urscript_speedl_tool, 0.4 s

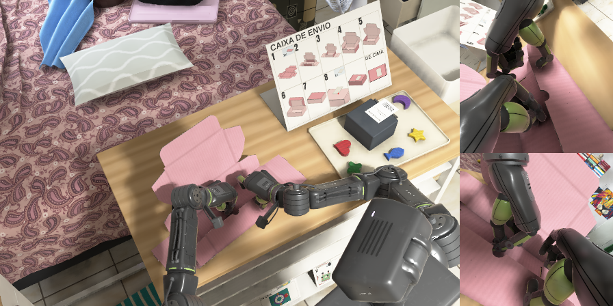R -12 1306 779, -22 94 25, -65 -34 69, 27, tips 15 18 106, 16 75 108, 6 44 74, -10 40 66, -21 39 60. L -79 1334 746, 4 100 4, -75 5 -65, 0, tips 13 -57 117, 20 -40 120, 5 -39 119, -10 -43 56, -22 -42 51. Base. Camera 1347, -4 81 58, 100 5 0

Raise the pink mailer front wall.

speedl(in_tool([0.000, 0.003, 0.007, 0.01, -0.01, -0.02]), a=5) # right
rq_move(188) # right
set_thumb([0.000, 0.000, 0.000]) # right
set_index([0.000, 0.000, 0.000]) # right
set_middle([0.000, 0.000, 0.000]) # right
set_ring([0.000, 0.000, 0.000]) # right
set_little([0.000, 0.000, 0.000]) # right
speedl(in_tool([0.002, 0.000, -0.002, 0.00, -0.01, 0.00]), a=5) # left
rq_move(255) # left
set_thumb([0.000, 0.000, 0.000]) # left
set_index([0.000, 0.000, 0.000]) # left
set_middle([0.000, 0.000, 0.000]) # left
set_ring([0.000, 0.000, 0.000]) # left
set_little([0.000, 0.000, 0.000]) # left
set_base([-0.001, 0.000, -0.001])
